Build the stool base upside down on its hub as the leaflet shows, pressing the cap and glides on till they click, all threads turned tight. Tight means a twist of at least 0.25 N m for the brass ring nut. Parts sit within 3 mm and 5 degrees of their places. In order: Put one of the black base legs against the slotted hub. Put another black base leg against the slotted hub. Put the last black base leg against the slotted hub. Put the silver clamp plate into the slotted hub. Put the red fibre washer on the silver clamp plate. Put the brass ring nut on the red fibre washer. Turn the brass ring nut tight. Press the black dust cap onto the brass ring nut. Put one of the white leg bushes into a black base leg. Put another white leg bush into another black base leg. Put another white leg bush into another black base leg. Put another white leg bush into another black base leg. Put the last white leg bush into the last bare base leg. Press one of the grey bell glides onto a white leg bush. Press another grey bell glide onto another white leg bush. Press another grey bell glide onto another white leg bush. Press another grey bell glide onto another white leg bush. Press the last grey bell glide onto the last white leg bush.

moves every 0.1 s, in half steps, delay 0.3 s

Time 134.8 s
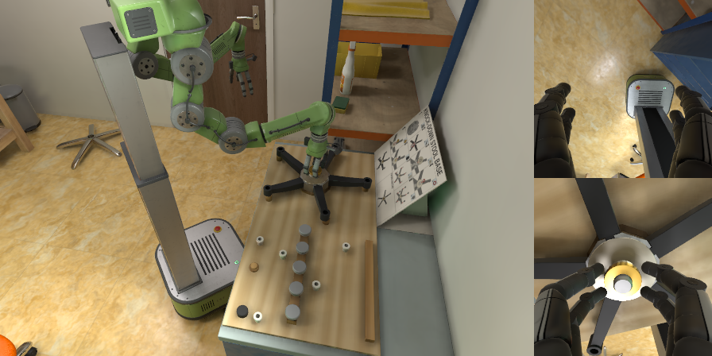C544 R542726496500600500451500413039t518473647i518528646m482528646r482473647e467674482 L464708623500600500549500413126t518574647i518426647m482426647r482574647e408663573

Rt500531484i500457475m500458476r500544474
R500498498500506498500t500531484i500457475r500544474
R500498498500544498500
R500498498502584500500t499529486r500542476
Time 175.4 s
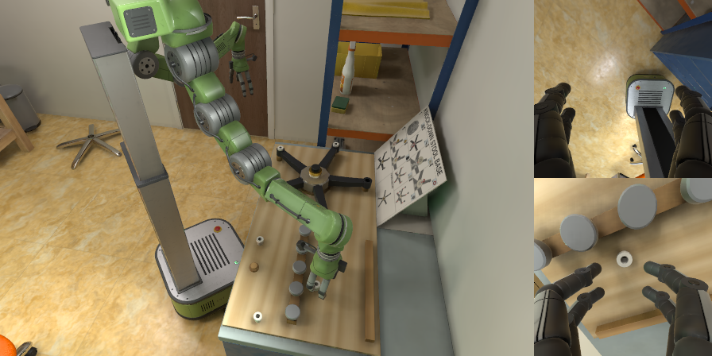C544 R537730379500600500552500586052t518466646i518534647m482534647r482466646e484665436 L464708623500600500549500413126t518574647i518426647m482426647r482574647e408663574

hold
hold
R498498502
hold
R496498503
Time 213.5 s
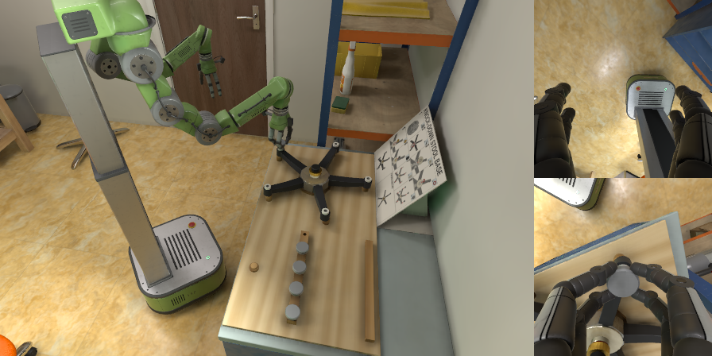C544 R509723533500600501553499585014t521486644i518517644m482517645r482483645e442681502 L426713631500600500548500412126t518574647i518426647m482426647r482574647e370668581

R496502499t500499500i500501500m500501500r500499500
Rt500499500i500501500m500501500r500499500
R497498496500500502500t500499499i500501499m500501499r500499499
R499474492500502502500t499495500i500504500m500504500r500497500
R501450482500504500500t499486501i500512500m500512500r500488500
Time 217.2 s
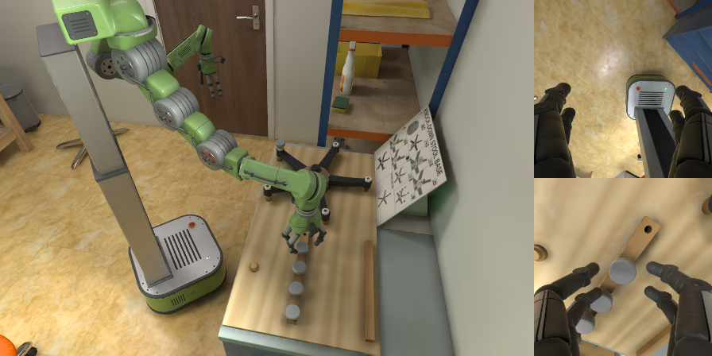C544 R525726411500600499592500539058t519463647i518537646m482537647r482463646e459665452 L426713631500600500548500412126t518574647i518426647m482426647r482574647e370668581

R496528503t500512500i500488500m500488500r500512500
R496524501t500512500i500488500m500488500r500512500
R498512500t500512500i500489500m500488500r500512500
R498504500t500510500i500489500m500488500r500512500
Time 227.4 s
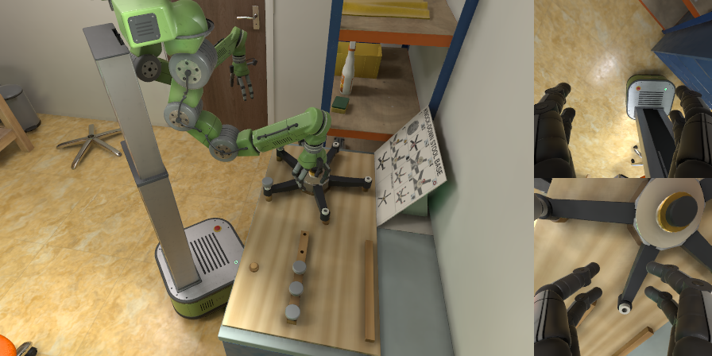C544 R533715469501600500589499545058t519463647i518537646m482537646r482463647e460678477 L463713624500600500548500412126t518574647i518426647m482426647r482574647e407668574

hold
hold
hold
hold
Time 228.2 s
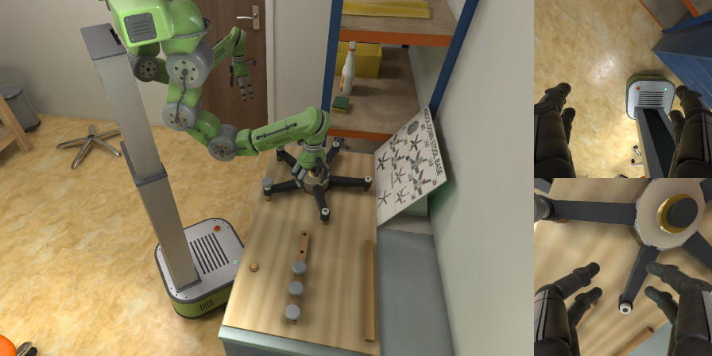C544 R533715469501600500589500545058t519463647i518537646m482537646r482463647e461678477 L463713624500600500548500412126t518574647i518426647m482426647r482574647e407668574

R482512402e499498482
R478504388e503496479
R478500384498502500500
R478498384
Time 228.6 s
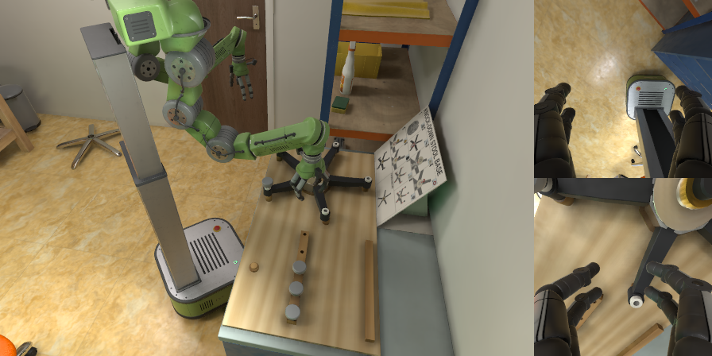C544 R531719454500600501589500545058t519463647i518537646m482537646r482463647e460678474 L464713624500600500548500412126t518574647i518426647m482426647r482574647e407668574

R480500386498502500500
R480498386
R479498384498502500500
R479498384
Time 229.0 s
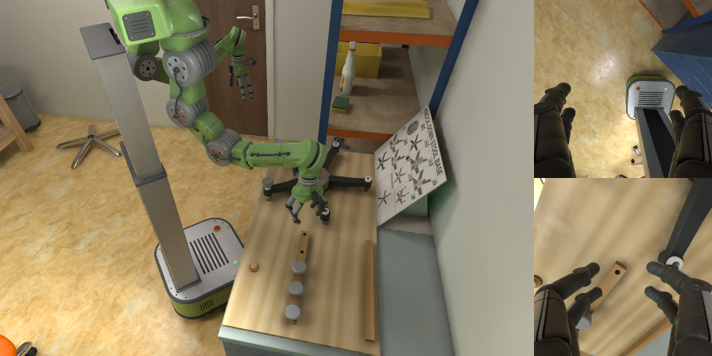C544 R527719429500600501590499544058t519463647i518537646m482537646r482463647e463677467 L463713624500600500548500412126t518574647i518426647m482426647r482574647e407668574

R478500388498502500500
R481506404
R486516425498502498500
R491524457
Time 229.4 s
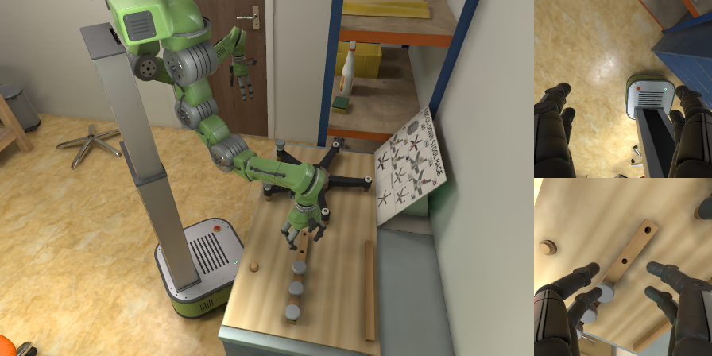C544 R522720404500600501591499542058t519463647i518537646m482537646r482463647e468674456 L464713624500600500548500412126t518574647i518426647m482426647r482574647e407668574

R495526483
R498516498
hold
R498498502498500500500
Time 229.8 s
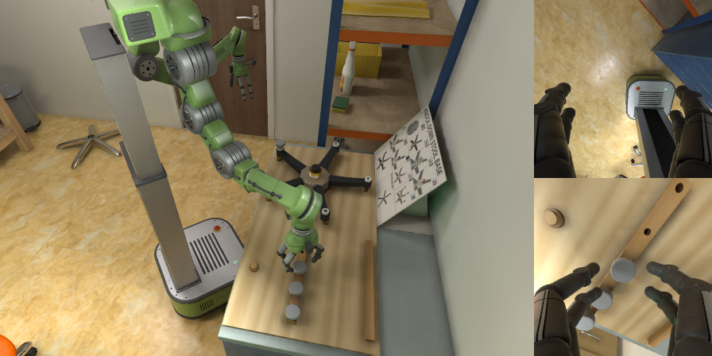C544 R521725393500600501591499542058t519463647i518537646m482537646r482463647e470674450 L464713624500600500548500412126t518574647i518426647m482426647r482574647e407668575

hold
hold
R500514500t500503500i500498501m500497501r500503500
R500528500t500509500i500492501m500492501r500508500
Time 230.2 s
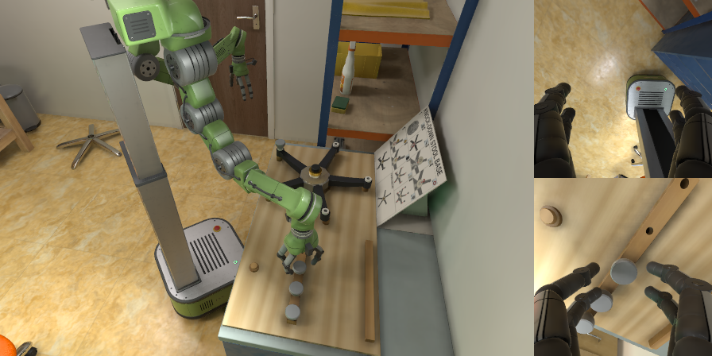C544 R521726393500600500591500541058t519463647i518537646m482537646r482463647e470674450 L464713624500600500548500412126t518574647i518426647m482426647r482574647e407668575

R498530500t500512500i500488500m500488500r500512500
R498524502t500513500i500488500m500488500r500512500
R498512500t500513500i500487500m500487500r500512500
R496504501t500506500i500488500m500488500r500512500
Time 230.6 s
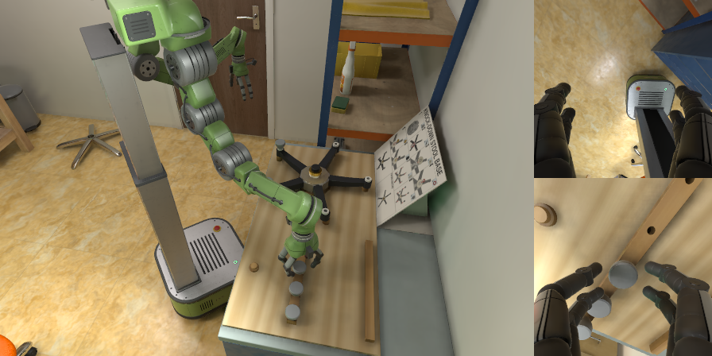C544 R521730393500600500591500542044t519471647i518531647m482531647r482469647e470675450 L464713624500600500548500412126t518574647i518426647m482426647r482574647e407668574

R496500501t500506500i500494500m500494500r500506500
Rt500500499i500500499m500500499r500505499
Rt500513495i500484494m500484494r500515494
Rt500522490i500470486m500470486r500528487
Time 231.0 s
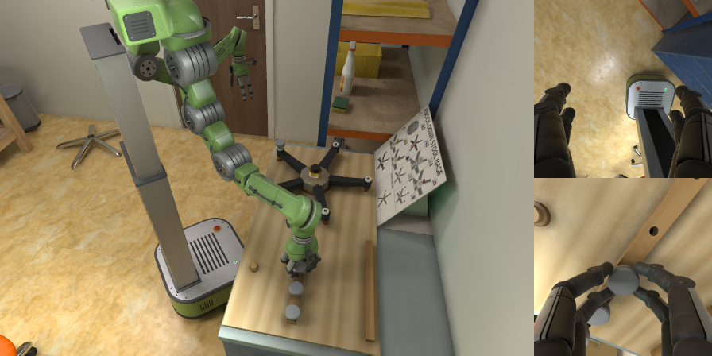C544 R521732393500600500591500542024t519480648i518520647m482520648r482481647e470676450 L464713624500600500548500412126t518574647i518426647m482426647r482574647e407668574

Rt500520491i500472487m500471487r500525488
Ri500473488
Rt498516493i500475489m500475489
Rr500524489
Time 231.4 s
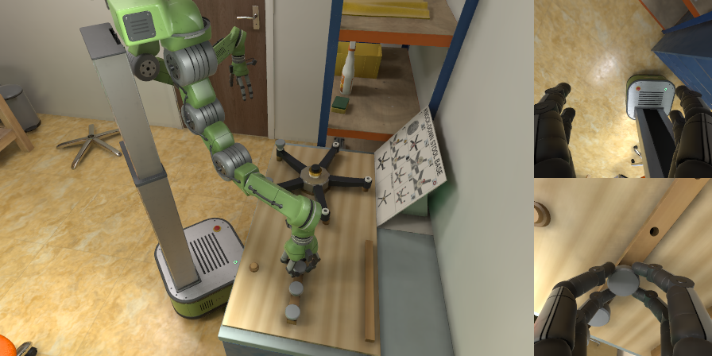C544 R521733393500600500591500542017t520484646i518518646m482517646r482483646e470676451 L464713624500600500548500412126t518574647i518426647m482426647r482574647e407668574

R498492500i500476490m500476489
R498470500
R499444504
R504420524500498500500i500475489m500475488
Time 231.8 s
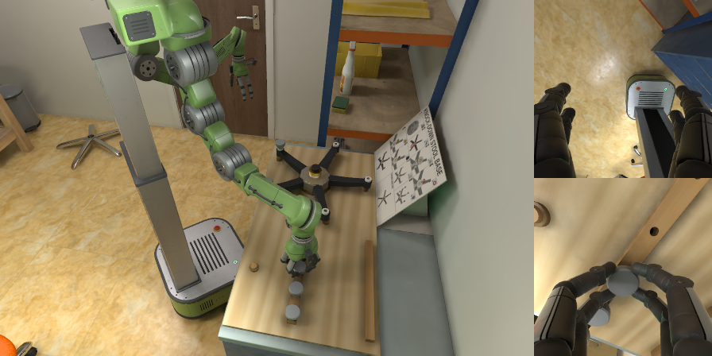C544 R521732393500600500591500541017t520485646i518518646m482517646r482483646e470676451 L464713624500600500548500412126t518574647i518426647m482426647r482574647e407668574

R512408549500494500500t499519492i500472487m500472486r500527486
R520418578500492502500t499521490i500469484m500469484r500530484
R528438601502488502500t498522490i500468484m500468483r500531483
R534462614502486502500t498521490
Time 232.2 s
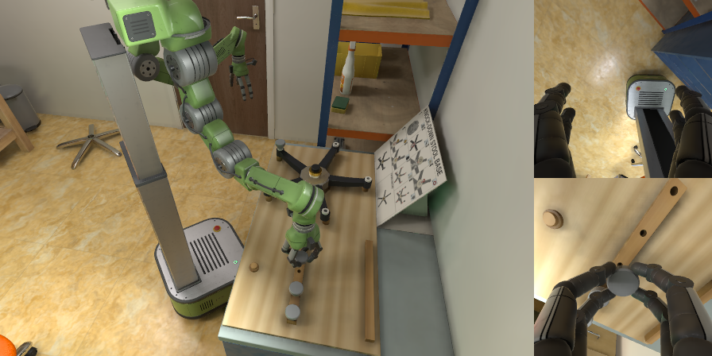C544 R523717398501600499590500543017t520485646i518518646m482517646r482483646e470672453 L464713624500600500548500412126t518574647i518426647m482426647r482574647e407668574

R537482618502486500500i501469484r501530484
R538492622502486500500t498520491i501470485m501469485r501530485
R536498622502486502500
R536500622502486502500
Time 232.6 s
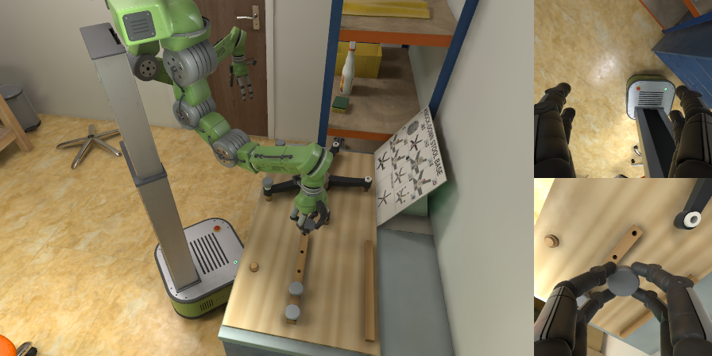C544 R530708421501600499586500552017t520485646i518518646m482517646r482483646e469670462 L464713624500600500548500412126t518574647i518426647m482426647r482574647e407668574

R536500622502486500500i501470485m501470485r501529485
R536500624502484500500
R536498622502484500500t498519491i501471486m501470485r501528486
R536498622502486500500
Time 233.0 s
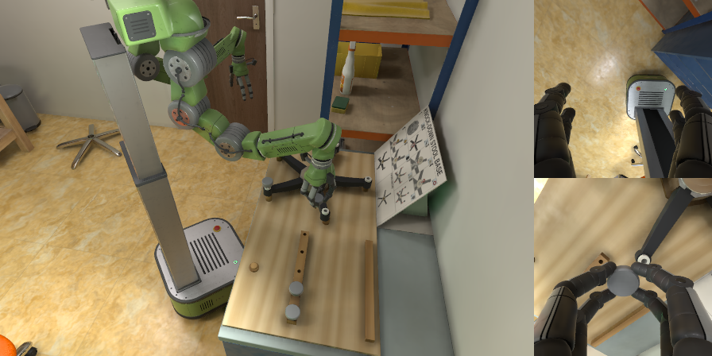C544 R539707447500600499580501560017t520485646i518518646m482517646r482483646e470671470 L464713624500600500548500412126t518574647i518426647m482426647r482574647e407668574

R536500622504486499500
R536500622504486499500
R536498622502486500500
R536498622502486498500i501470485m501470485r501529485
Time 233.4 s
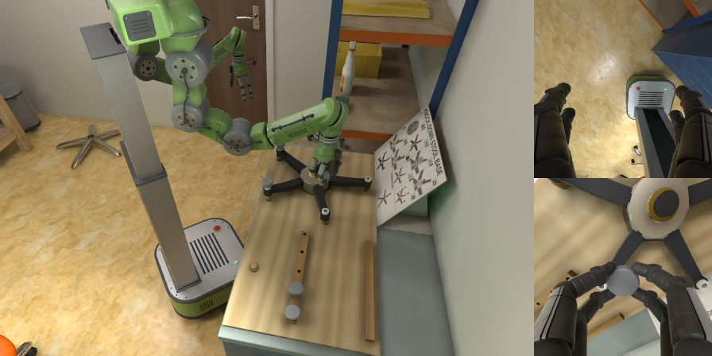C544 R548707474500600499573501569017t520485646i518518646m482517646r482483646e475671477 L463713624500600500548500412126t518574647i518426647m482426647r482574647e407668574

R536498622502486498500
R535496620502484500500i501470485m501470485r501529485
R537496620502484500500i501470485m501470485r501529485
R538498622502486498500i501470485m501470485r501529485
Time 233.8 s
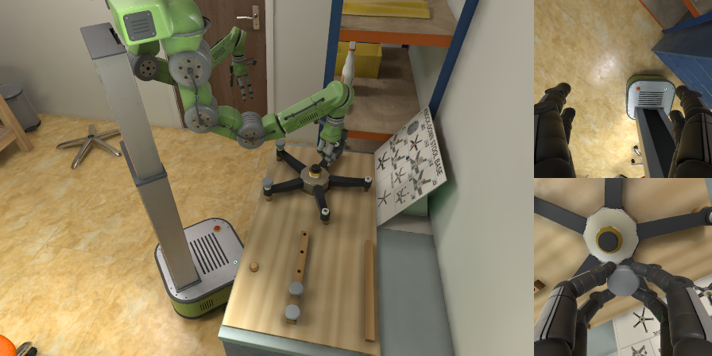C544 R556708500500600499565501576017t520485646i518518646m482517646r482483646e485670487 L464713624500600500548500412126t518574647i518426647m482426647r482574647e407668574

R535500618502486498500i501470485m501470485r501529485
R528506603502488498500i501470485m501470485r501529485
R523514583504490497500i501470485m501470485r501529485
R514524552504494497500i501470485m501470485r501529485
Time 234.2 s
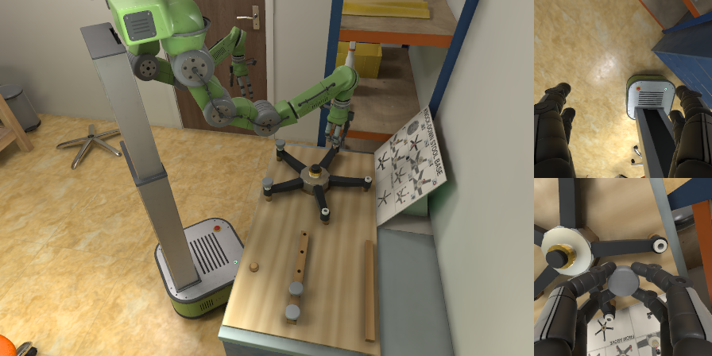C544 R565708526499600499556502583017t520485646i518518646m482517646r482483646e496665499 L464713624500600500548500412126t518574647i518426647m482426647r482574647e407668574

R505530521i502470485m502470485r502529485
R499520504i502470485m502470485r502529485
Ri502470485m502470485r502529485
Rt498517493i502474488m502473488r502525488
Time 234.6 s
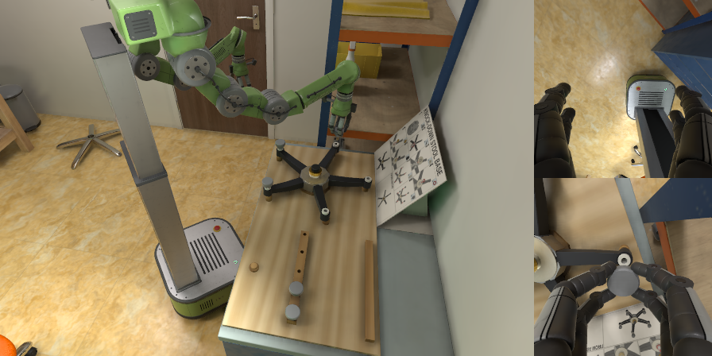C544 R569713538499600499552501585017t520485646i518518646m482517646r482483646e500662505 L463713624500600500548500412126t518574647i518426647m482426647r482574647e407668574

Rt498513495i502479491m502478491r502520491
Ri502479491m502478491r502520491
Ri502479491m502479491r502521491
Ri502479491m502479491r502521491
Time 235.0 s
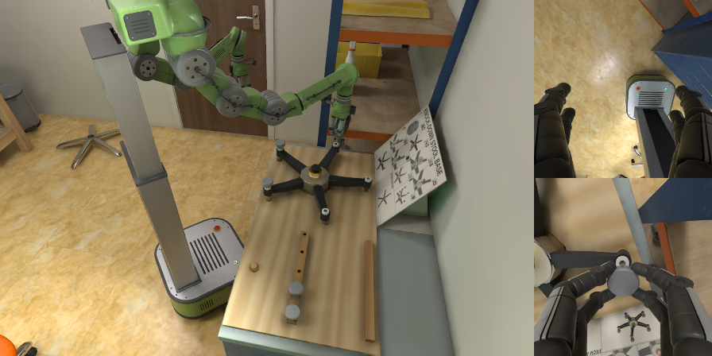C544 R569714538500600500552500585017t520484646i518518646m482517646r482483646e500663505 L463713624500600500548500412126t518574647i518426647m482426647r482574647e407668574

R499498496i502479491m502479491r502521491
Ri502480491m502479491r502520491
Ri502480491m502479491r502520491
Ri502480491m502479491r502520491
Ri502480491m502479491r502521491
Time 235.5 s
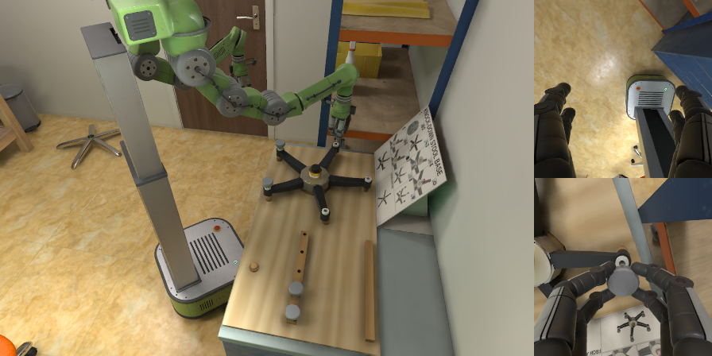C544 R569714538500600500552500585017t520484646i518518646m482517646r482483646e500663505 L463713624500600500548500412126t518574647i518426647m482426647r482574647e407668574

R496500501i502480491m502479491r502521491
R492504501500498500500i502480491m502479491r502521491
R490506502i502480491m502479491r502521491
R492506501i502480491m502479491r502521491
R496508499i502480491m502479491r502521491
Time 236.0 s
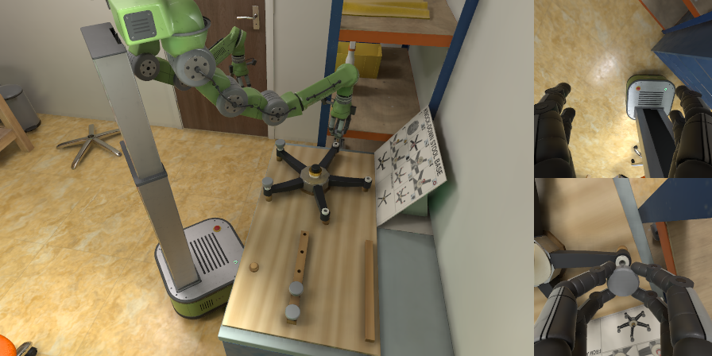C544 R569715538500600500552500585017t520484646i518518646m482517646r482483646e499663505 L463713624500600500548500412126t518574647i518426647m482426647r482574647e407668574

R498510498i502480491m502479491r502521491
R498510498i502480491m502479491r502521491
R498510498i503480491m503479491r502521491
R498510498i503480491m503479491r503521491
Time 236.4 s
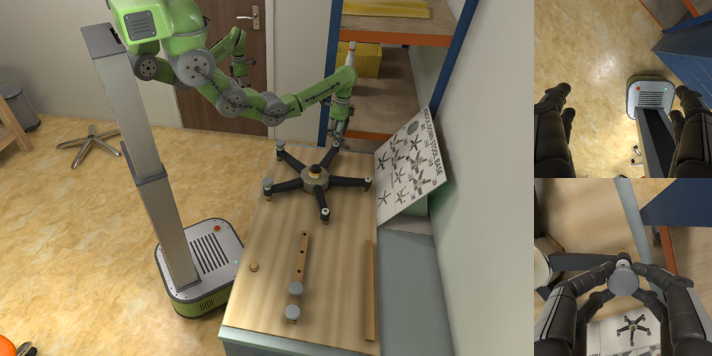C544 R568717539500600500552500586017t520484646i518518646m482517646r482483646e499664505 L463713624500600500548500412126t518574647i518426647m482426647r482574647e407668574

R498510498i503480491m503479491r503521491
R498508498i503480491m503479491r503521491
R498508498i503480492m503479491r503521491
R498510498i503480492m503479491r503521491
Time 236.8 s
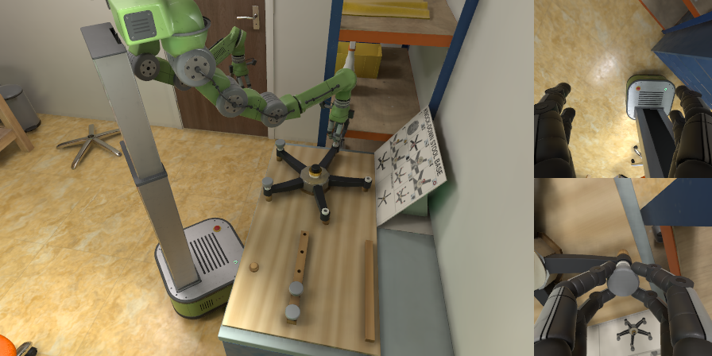C544 R568719538500600500552500586017t520484646i518518646m482517646r482483646e499665505 L463713624500600500548500412126t518574647i518426647m482426647r482574647e407668574

R498510498i503480491m503479491r503521491
R498508498i503480491m503479491r503520491
R498508498i503480491m503479491r503520491
R496510499i503480491m503479491r503521491
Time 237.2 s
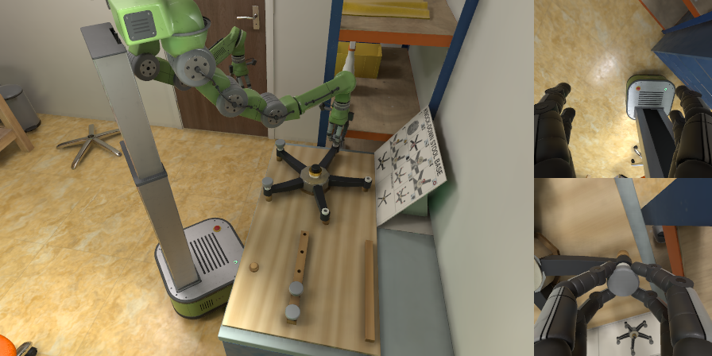C544 R568722538500600500552500586017t520484646i518518646m482517646r482483646e498665505 L463713624500600500548500412126t518574647i518426647m482426647r482574647e407668574

R493512497t498516493i503477490m503476489r503524489
R493518497t498518492i503474488m503473487r503527487
R493522497t498520491i503471486m503470485r503530485
R491526495i503470485m503469485r503530485
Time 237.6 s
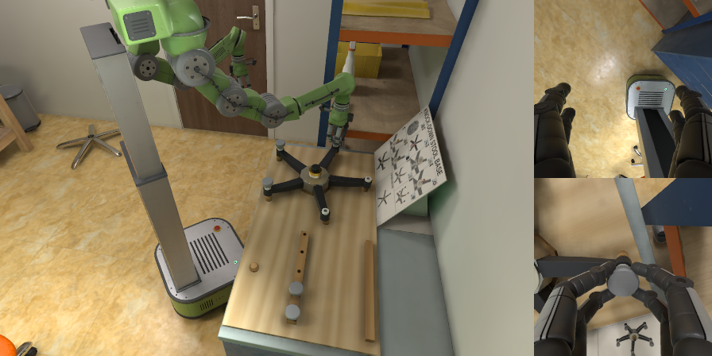C544 R568723538501600500552499586017t520484646i518518646m482517646r482483646e498665505 L463713624500600500548500412126t518574647i518426647m482426647r482574647e407668574

R491528495498500502500t498521490i503469484m503469484r503530484
Rt499521490r500530485
Rt499522489m500468483r500531484
Rt499523489i500467484m500467483r500532484
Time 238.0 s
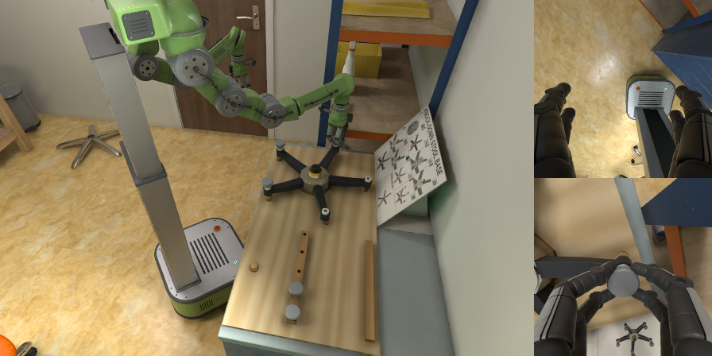C544 R568723538502600500552499586016t520485646i518517645m482517646r482483645e498666505 L463713624500600500548500412126t518574647i518426647m482426647r482574647e407668574

Rt498523488i500467482m500466482r500533483
R491520495t499514494i500479491m500478491r500521491
R495508497t500502499i500496499m500496499r500504499
R498500498t500499500i500501500m500501500r500499500
R498500498t500499500i500501500m500501500r500499500
Rt499499500i500501500m500501500r500499500
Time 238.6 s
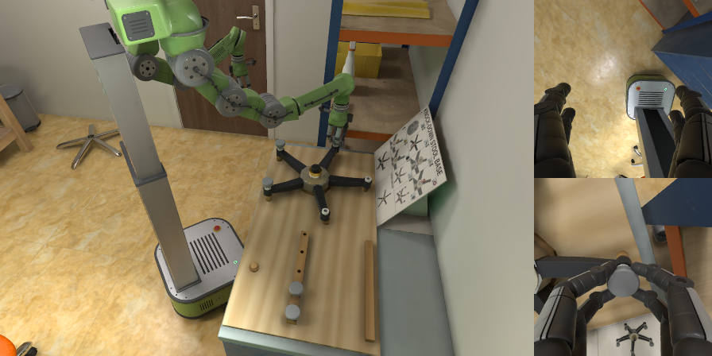C544 R568723538501600500552499586017t520485646i518518646m482518646r482483645e498665505 L463713624500600500548500412126t518574647i518426647m482426647r482574647e407668574

Rt499498500i500502500m500502500r500499500
R495490497t499491500i500508500m500508500r500493500
R497466494t499483500i500515500m500515500r500484500
R492452475500502500500t499481500i500519500m500518500r500482500
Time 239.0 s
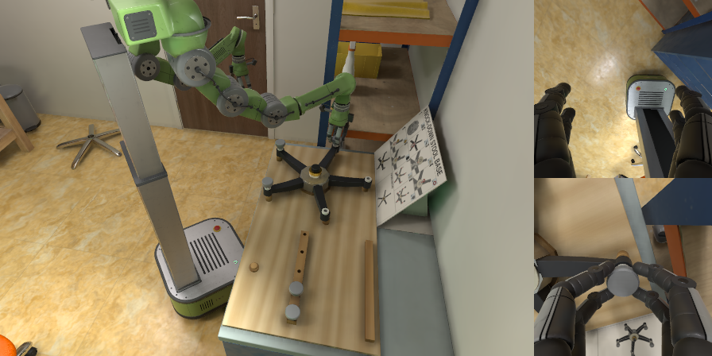C544 R568723538500600500552500586022t520482646i518520646m482520646r482480646e498665505 L463713624500600500548500412126t518574647i518426647m482426647r482574647e407668574

R479460434500506500500t499489501i500511501m500512501r500488501
R468476400500510500500m500505501r500495501
R463488382500512502500m500501500
R462496378498514502500i500499500
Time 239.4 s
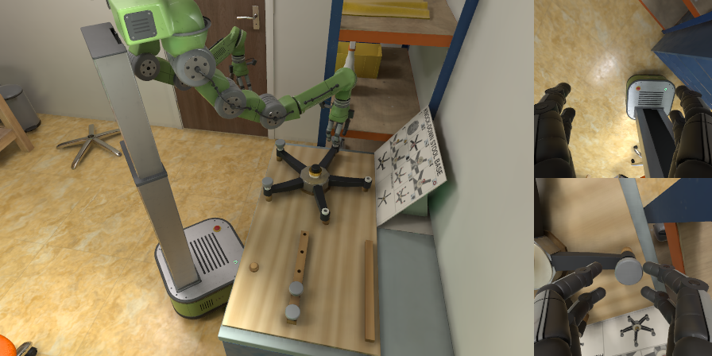C544 R566715532501600500553500585058t519463646i518537646m482536646r482464646e496667501 L464713624500600500548500412126t518574647i518426647m482426647r482574647e407668574

R462500378498514502500
R464502378498512502500
R464502378498512502500
R462502378498514502500
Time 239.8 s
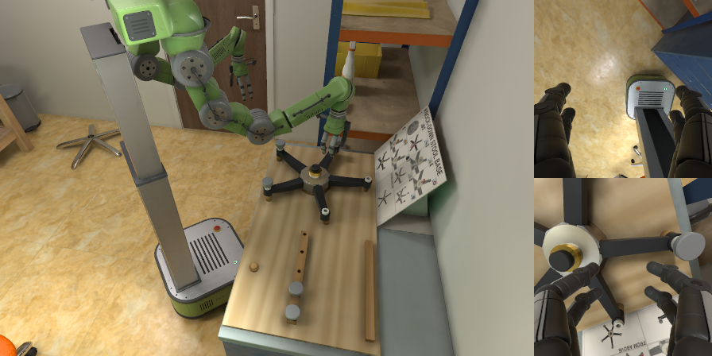C544 R558714506501600501561499579059t519463647i518537647m482537646r482463647e486674489 L463713624500600500548500412126t518574647i518426647m482426647r482574647e407668574

R462500378498514502500
R462500376498512500500
R462500376498512500500
R462500376498514502500
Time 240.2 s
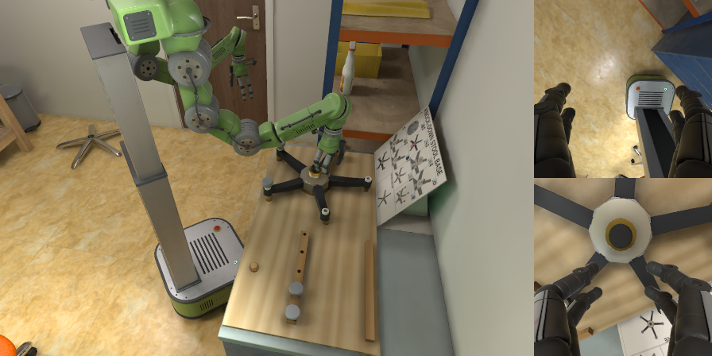C544 R550714481500600501569499573058t519463647i518537647m482537646r482463647e477677479 L464713624500600500548500412126t518574647i518426647m482426647r482574647e407668574

R462500378496514503500
R462500378496512501500
R460500379498512500500
R462500378498514500500
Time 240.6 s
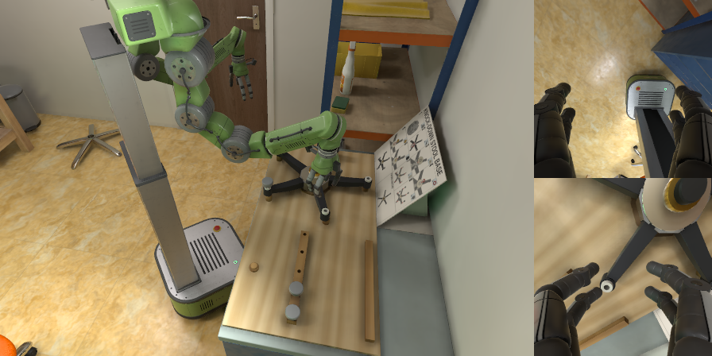C544 R542714454500600501575499566058t519463647i518537647m482537646r482463647e472677472 L463713624500600500548500412126t518574647i518426647m482426647r482574647e407668574

R462500378498514500500
R462500378498512500500
R462498378498512500500
R460498379498514502500
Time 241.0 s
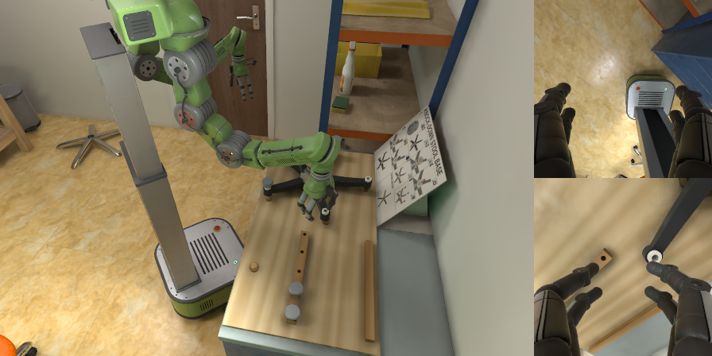C544 R534714428501600501581499558058t519463647i518537647m482537646r482463647e471676464 L463713624500600500548500412126t518574647i518426647m482426647r482574647e407668574

R460498379498514500500
R463502380498512500500
R463506380498512500500
R465516392498512500500
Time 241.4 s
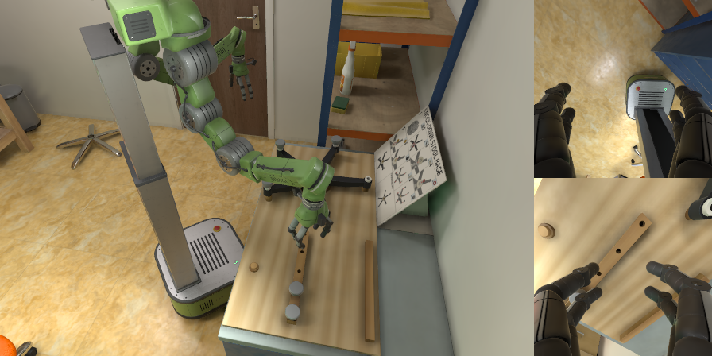C544 R526714402500600501587499550058t519463647i518537647m482537646r482463647e473673452 L464713624500600500548500412126t518574647i518426647m482426647r482574647e407668574

R470534414498510498500
R478544439498506498500
R487542468
R494532491
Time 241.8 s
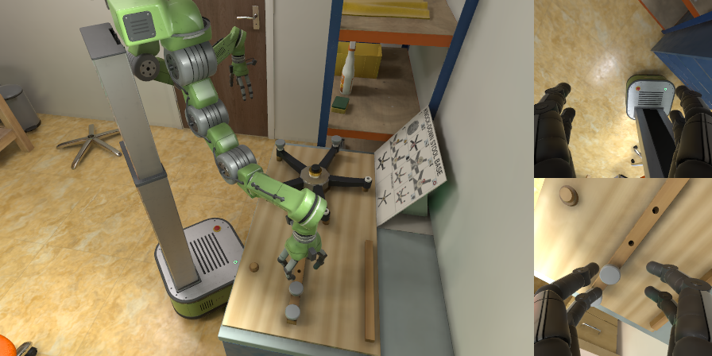C544 R519718379500600501590499543058t519463647i518537647m482537646r482463647e474670439 L464713624500600500548500412126t518574647i518426647m482426647r482574647e407668575

R498516500
R498502502498502500500
R498498500
Re499486504
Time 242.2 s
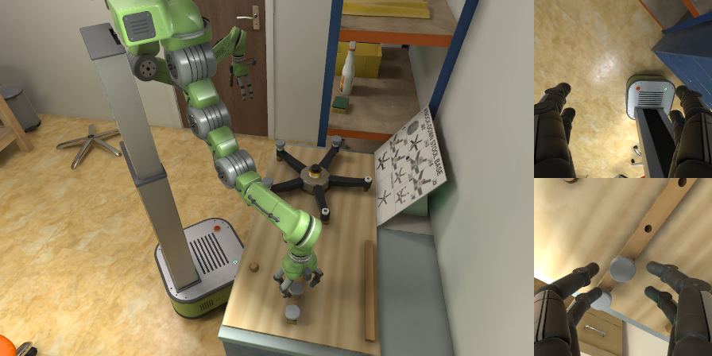C544 R518726375500600501591500542058t519463647i518537647m482537646r482463647e474671437 L464713624500600500548500412126t518574647i518426647m482426647r482574647e407668575

hold
hold
hold
hold
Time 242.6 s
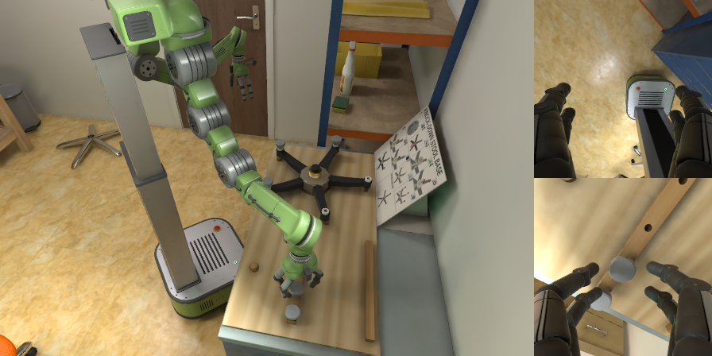C544 R518726375500600500591500541058t519463647i518537647m482537646r482463647e474670437 L464713624500600500548500412126t518574647i518426647m482426647r482574647e407668575

hold
R496498503
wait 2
R495512505t500502500i500498500m500498500r500502500
R493526507500500498500t500508500i500493500m500493500r500507500
R495530505t500512500i500488500m500488500r500512500
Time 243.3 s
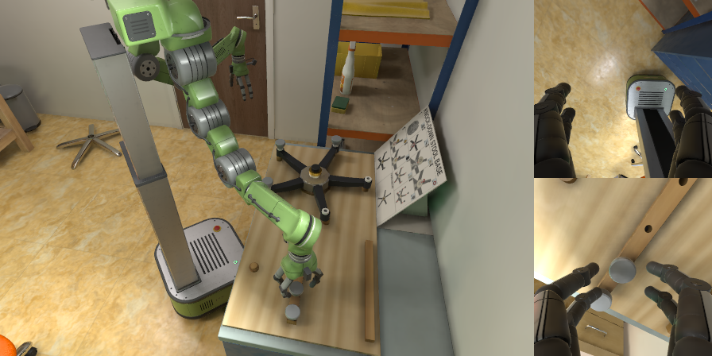C544 R518726375500600500591500541058t519463647i518537647m482537646r482463647e474670438 L464713624500600500548500412126t518574647i518426647m482426647r482574647e407668575

R496524503t500513500i500488500m500488500r500512500
R498514500t500513500i500488500m500488500r500513500
Ri500488500m500488500r500512500
R498498500t500506500i500494500m500495500r500506500
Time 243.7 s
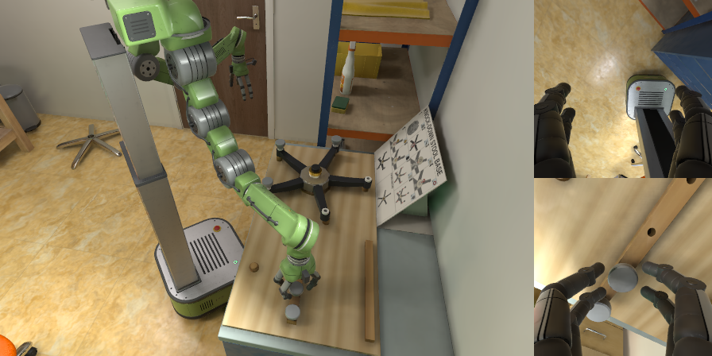C544 R517732376500600500591500541037t519474647i518527647m482527646r482473647e473672439 L464713624500600500548500412126t518574647i518426647m482426647r482574647e407668575

Rt500501500i500494500m500501500r500501500
Rt500513495i500484494m500483494r500518493
Rt500523489i500469485m500468485r500532484
Rt500521490i500472486m500470486r500530485
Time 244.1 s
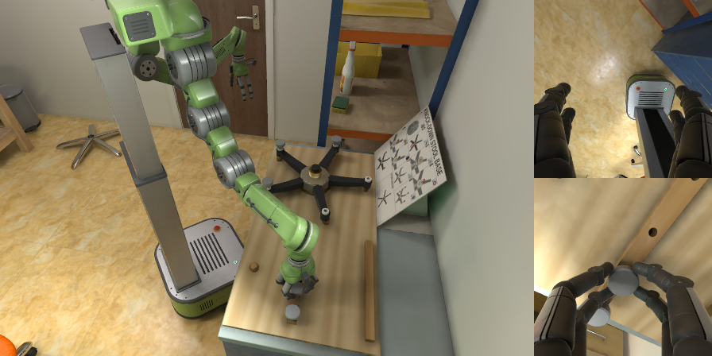C544 R517732376500600500591500541022t519481648i518520647m482522647r482480648e473672439 L464713624500600500548500412126t518574647i518426647m482426647r482574647e407668575

Rt499516493i500477489m500477490r500524489
Rt499514494i500478490m500478491r500522490
Ri500479490m500479491
R496494501
R496470501
R501442504
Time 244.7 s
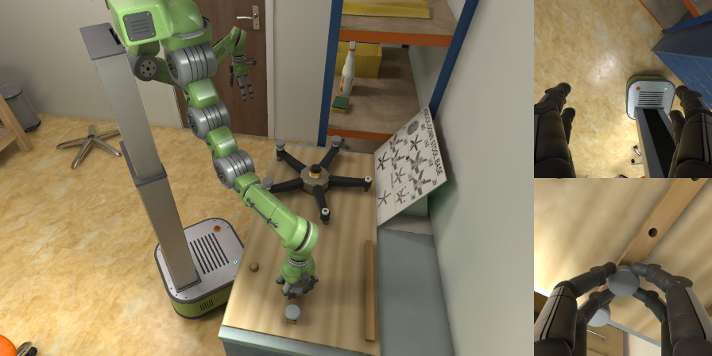C544 R517732376500600500591500541017t519485646i518517646m482519646r482482646e473672439 L464713624500600500548500412126t518574647i518426647m482426647r482574647e407668575

R512416524500498500500t499515493i500477489m500476489r500524489
R528404548500496500500t499517492i500473487m500473487r500527487
R546418576500496500500t499520491i500471485m500470486r500530485
R562442595500496502500t499521490i500469484m500469484r500532483
